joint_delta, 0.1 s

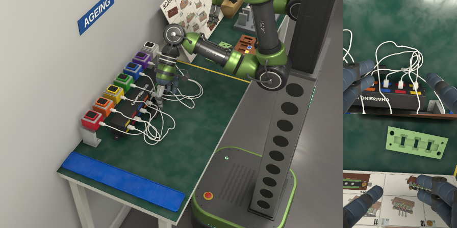R joints 0 -24 123 -39 -89 -100, 335 -289 158, 8 1 -100, -15 99 0, 46, tips 0 -32 146, 12 31 147, -12 31 147. L joints 5 -26 131 -40 -99 -104, 292 308 197, 0 0 -100, 0 100 0, 69, tips 0 44 145, 12 -43 147, -12 -43 147. Torso joints 827. Base. Camera -214 1330 1292, 30 -63 -72, -90 -43 0

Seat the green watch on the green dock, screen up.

done
